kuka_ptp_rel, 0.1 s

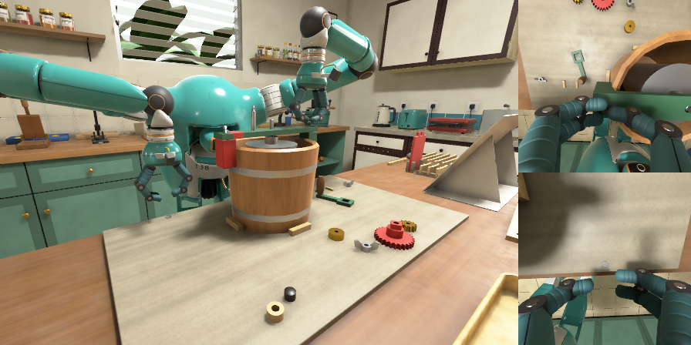R joints 113 73 -83 138 -86 80 -17, 349 -159 64, -1 -2 -100, 29 -96 1, 26, tips 0 -22 129, 12 21 130, -12 21 131. L joints 130 86 -72 123 -61 98 -5, 388 216 244, 0 -1 -100, 28 -96 1, 2, tips 0 12 129, 12 -5 129, -12 -9 131. Torso joints 386. Base. Camera 967 -123 296, -91 31 -28, 33 95 0

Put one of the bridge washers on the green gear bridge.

L: PTP_REL {A1 0.00, A2 0.25, A3 0.07, A4 0.14, A5 0.09, A6 0.06, A7 -0.08}
L: GRIP(0.0)
